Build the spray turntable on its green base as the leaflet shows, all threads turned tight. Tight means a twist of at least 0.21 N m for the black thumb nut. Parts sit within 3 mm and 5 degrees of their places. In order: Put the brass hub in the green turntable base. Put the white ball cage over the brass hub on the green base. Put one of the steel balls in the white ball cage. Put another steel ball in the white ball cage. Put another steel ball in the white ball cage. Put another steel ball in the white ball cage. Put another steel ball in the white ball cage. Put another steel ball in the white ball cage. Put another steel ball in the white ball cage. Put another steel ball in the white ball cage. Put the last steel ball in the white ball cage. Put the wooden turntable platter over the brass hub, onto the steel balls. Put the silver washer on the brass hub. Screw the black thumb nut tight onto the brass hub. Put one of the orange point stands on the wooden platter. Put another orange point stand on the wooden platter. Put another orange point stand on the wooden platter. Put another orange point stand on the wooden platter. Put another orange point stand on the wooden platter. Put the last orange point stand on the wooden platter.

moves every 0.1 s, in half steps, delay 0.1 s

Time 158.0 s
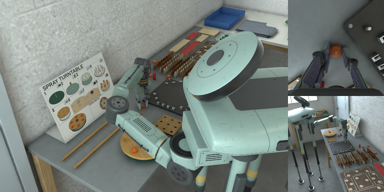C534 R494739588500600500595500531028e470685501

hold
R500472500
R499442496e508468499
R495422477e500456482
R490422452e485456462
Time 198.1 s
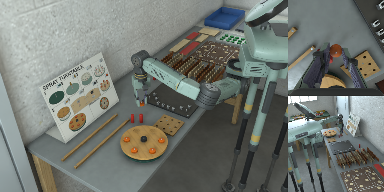C534 R492721561500600500595500531028e569681519

R488500391e525506481
R486502395e522506485
R486506395e516508488
R489510402e513508490
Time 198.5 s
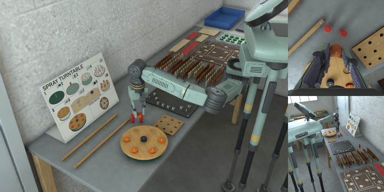C534 R490721540501600500595499531028e574683515

R492520426e509512491
R493526459e503514494
R496522481e503512496
R499514496e500506498
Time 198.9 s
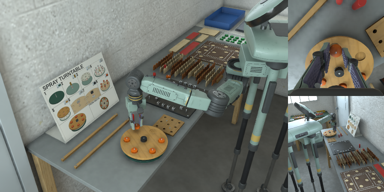C534 R488726526501600500595499531028e575686514

hold
R500502502
hold
hold
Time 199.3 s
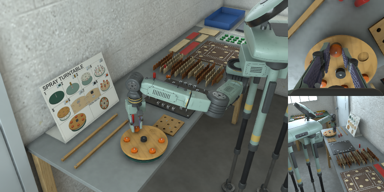C534 R488727526500600500595500531028e575686513

R500502500
R500506502
R500508502
R500510500
R500510500
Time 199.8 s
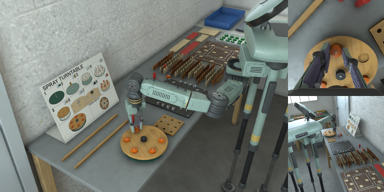C534 R488728526500600500595500531028e575687513

R500508500
R500504500
hold
hold
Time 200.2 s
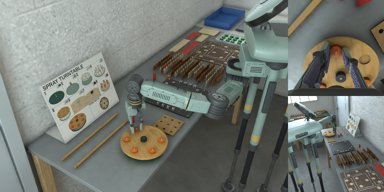C534 R488730526500600500595500531028e575688513

R500500500502500500512
hold
hold
hold
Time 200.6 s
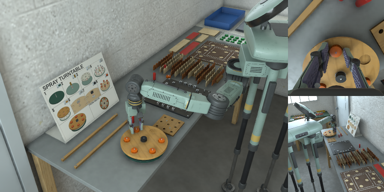C534 R488730526500600501595500531040e575688513

hold
hold
R503476508500502500500
R507454521500504500500
R519456555498512500500e503474504
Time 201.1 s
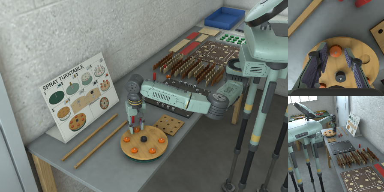C534 R488726528500600501595500530040e575686513

R529476589500518500500e506476503
R532492605500522500500e511462506
R534500605500522500500e505470507
R534500605500522500500e493484509
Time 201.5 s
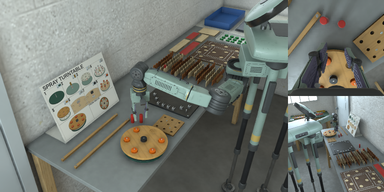C534 R494722546500600499599500517040e577679515

R532500607502522498500e484492512
R534502607502522498500e478494515
R534502605502522500500e476496517
R534500607502524500500e469494522
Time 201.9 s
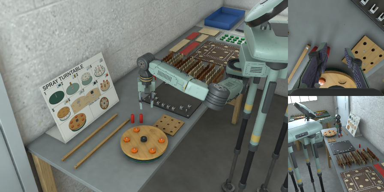C534 R502722569500600499600500501040e573678517

R534500609502524498500e462494529
R532502605500522498500e459492533
R533502603500520500500e459492537
R534500605502522500500
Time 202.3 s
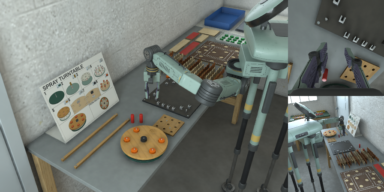C534 R509722592500600499599500484040e564675525

R534500605502522498500
R533502603502522498500
R534502605500522500500
R532500605500522500500
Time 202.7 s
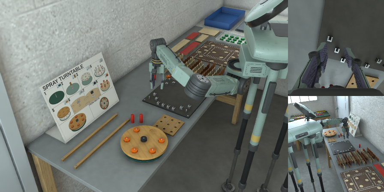C534 R516723616500600500595500467040e552675537

R533500603502522500500e452494570
R532502605502522500500e458488575
R533502603500522500500e459492581
R533500603502522500500e462494586
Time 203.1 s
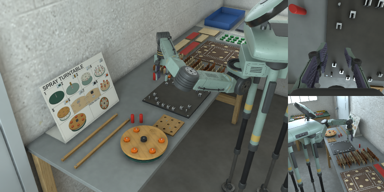C534 R523723639500600499588500452040e542673554

R532502605502522500500e468494591
R532504605502522500500e471498595
R531506599500520500500e478500592
R524512574500514500500e485504569
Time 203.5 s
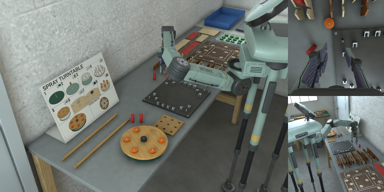C534 R531723661500600500579500438040e536672575

R516518547502510500500e490508541
R507514521
hold
hold
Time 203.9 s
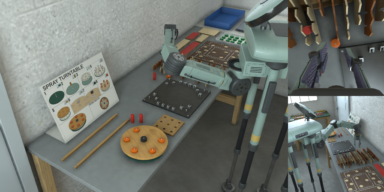C534 R534726670500600500575500433040e535674581

hold
R498516500
R498536500
R500548500
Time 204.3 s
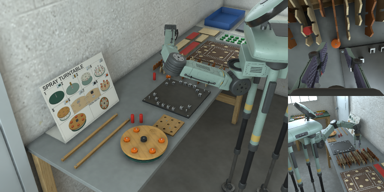C534 R533728670500600500575500433040e534676580

R500550500e494520499
R502542500e496514499
R500528500
R500514500
